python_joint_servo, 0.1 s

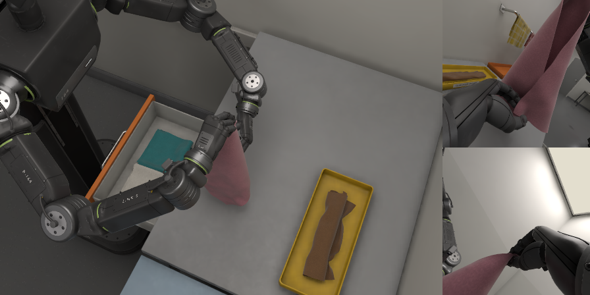R joints 64 31 -42 82 -47 50 105, 587 -24 1259, 29 82 -50, -15 55 82, 0, tips 12 32 106, 20 39 105, 6 42 106, -9 36 47, -18 35 43. L joints 60 35 -72 73 139 -47 -7, 553 21 1025, -50 -78 -38, -84 53 0, 23, tips 13 -23 104, 20 -58 105, 5 -59 105, -8 -34 55, -18 -33 49. Torso joints 792. Base. Camera 806 -530 2172, -20 42 -88, 91 42 -1
right.servo_j([1.117, 0.541, -0.733, 1.437, -0.818, 0.875, 1.830])
right.gripper.move(0.000)
right.move_thumb(0.012, 0.032, 0.106)
right.move_index(0.020, 0.039, 0.105)
right.move_middle(0.006, 0.042, 0.106)
right.move_ring(-0.009, 0.036, 0.047)
right.move_little(-0.018, 0.035, 0.043)
left.servo_j([1.053, 0.602, -1.253, 1.273, 2.429, -0.826, -0.119])
left.gripper.move(0.023)
left.move_thumb(0.013, -0.023, 0.104)
left.move_index(0.020, -0.058, 0.105)
left.move_middle(0.005, -0.059, 0.105)
left.move_ring(-0.008, -0.034, 0.055)
left.move_little(-0.018, -0.033, 0.049)
torso.move(0.792)
base.move(0.000, 0.000, 0.000)

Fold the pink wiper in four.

right.move_thumb(0.014, 0.047, 0.100)
right.move_index(0.018, 0.034, 0.102)
right.move_middle(0.004, 0.035, 0.103)
left.servo_j([1.039, 0.614, -1.260, 1.321, 2.418, -0.792, -0.106])
left.gripper.move(0.025)
left.move_thumb(0.013, -0.021, 0.105)
left.move_ring(-0.009, -0.034, 0.056)
